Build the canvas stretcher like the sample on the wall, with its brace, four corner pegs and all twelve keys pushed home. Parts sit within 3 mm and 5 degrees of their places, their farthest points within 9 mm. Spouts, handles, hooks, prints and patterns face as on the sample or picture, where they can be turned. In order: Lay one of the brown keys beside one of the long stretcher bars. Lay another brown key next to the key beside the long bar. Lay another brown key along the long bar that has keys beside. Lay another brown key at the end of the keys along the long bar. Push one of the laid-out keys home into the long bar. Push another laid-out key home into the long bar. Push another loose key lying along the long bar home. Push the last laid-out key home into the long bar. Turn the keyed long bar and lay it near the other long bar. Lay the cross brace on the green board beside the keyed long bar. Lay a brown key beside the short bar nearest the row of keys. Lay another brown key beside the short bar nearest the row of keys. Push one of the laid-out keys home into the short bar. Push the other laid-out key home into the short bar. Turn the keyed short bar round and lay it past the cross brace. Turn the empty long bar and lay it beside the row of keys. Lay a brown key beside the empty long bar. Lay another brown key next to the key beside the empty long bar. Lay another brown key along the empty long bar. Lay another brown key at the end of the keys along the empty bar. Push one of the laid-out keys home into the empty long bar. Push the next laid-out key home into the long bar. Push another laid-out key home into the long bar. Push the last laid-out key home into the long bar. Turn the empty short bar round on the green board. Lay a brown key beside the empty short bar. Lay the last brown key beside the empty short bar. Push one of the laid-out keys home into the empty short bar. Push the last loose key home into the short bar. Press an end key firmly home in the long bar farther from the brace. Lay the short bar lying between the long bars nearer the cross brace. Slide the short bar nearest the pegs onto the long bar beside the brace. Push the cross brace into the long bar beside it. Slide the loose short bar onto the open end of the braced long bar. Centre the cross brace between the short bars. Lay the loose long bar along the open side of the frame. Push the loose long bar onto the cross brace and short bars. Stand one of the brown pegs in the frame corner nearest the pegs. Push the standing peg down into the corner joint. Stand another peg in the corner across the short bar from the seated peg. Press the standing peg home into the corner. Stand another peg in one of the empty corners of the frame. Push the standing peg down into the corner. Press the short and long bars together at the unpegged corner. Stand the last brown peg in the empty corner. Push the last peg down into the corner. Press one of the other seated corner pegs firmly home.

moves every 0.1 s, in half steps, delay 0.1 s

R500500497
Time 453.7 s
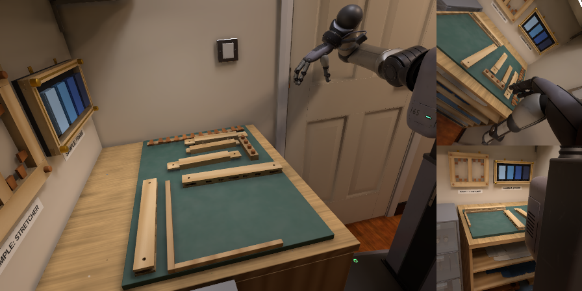C527 R575549449500600500400500494081t513490603i518589604m503590605r489590602e633537510

B500500502
B498499506
B496498513
R501498499 B495497519
B494496526
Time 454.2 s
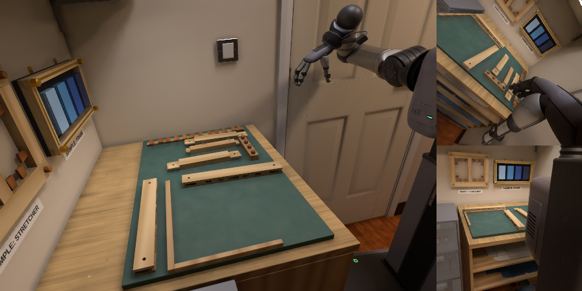C527 R575549446500600500400500490081t513490603i518589604m503590605r489590602e630538509

B492495532
B490495538
B488494543
B487493548
B486491554
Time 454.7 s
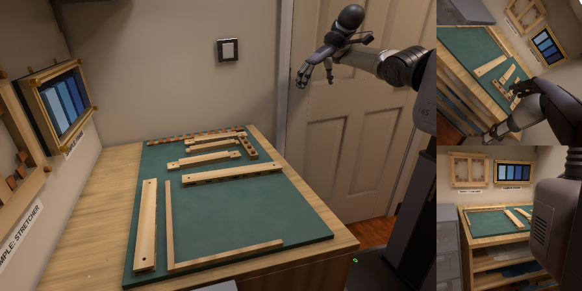C527 R574549438500600500403500477081t513490603i518589604m503590605r489590602e622537508

B485490559
B484490563
B483490567
B482489571
B481488574
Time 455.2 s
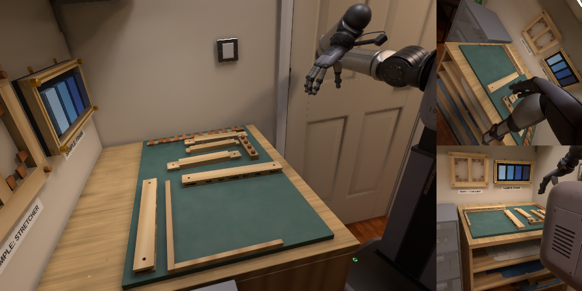C527 R576549422500600500411500455081t513490603i518589604m503590605r489590602e607537502

B480488577
B479487579
B479487581
B479487583
B479487584
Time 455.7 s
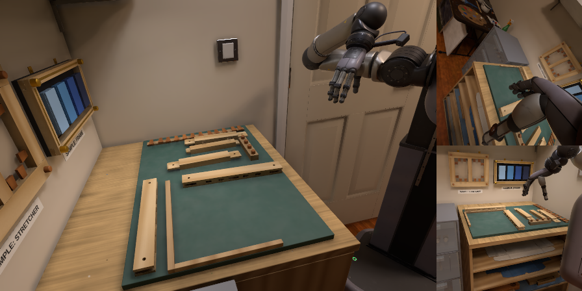C527 R585549402500600500431500428081t513490603i518589604m503590605r489590602e586537486

B479486584
B479486584
B479487583
B479487582
B479487580
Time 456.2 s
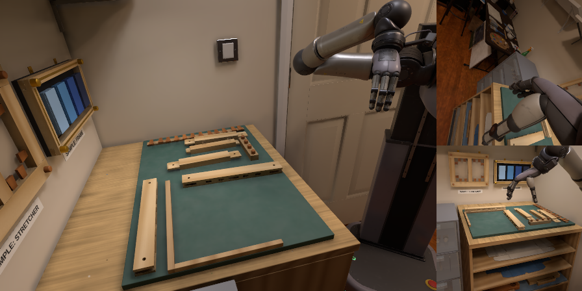C527 R598549388500600500454500411081t513490603i518589604m503590605r489590602e576537471

B480487579
B481488576
B481489573
B482489570
B483490566
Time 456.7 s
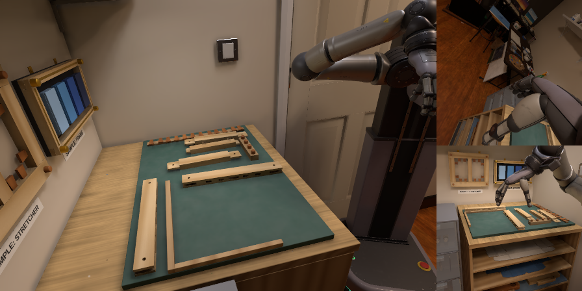C527 R616549378500600500485500401081t513490603i518589604m503590605r489590602e569537447

B484490561
B485491557
B487492552
B488493547
B489494542
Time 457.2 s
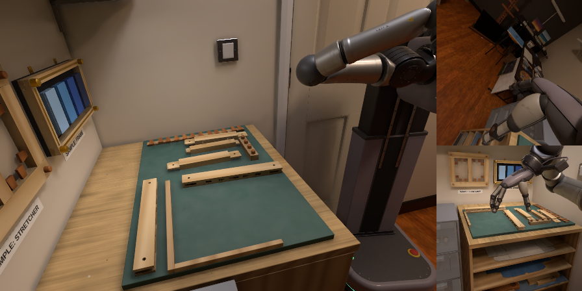C527 R628549374500600500504500400081t513490603i518589604m503590605r489590602e568537434

B491495536
B492496529
B494496523
B495497518
B497498511
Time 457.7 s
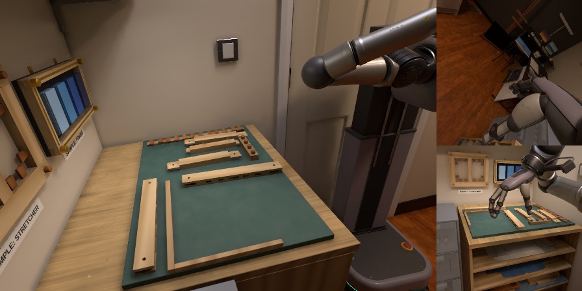C527 R636549373500600500516500401081t513490603i518589604m503590605r489590602e570537424

B499500505
hold
hold
hold
hold
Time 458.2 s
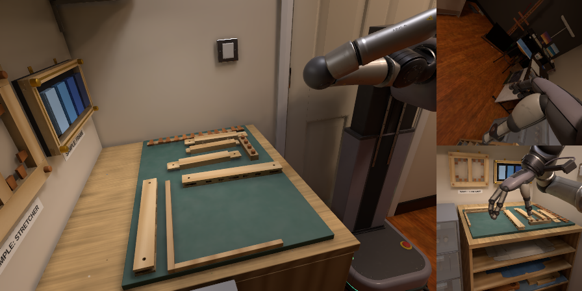C527 R637549373500600500517500402081t513490603i518589604m503590605r489590602e570537423

R501502501
R503516500e500518500
R503534500e500536500
R503550500e500550500
R501554499e500554500
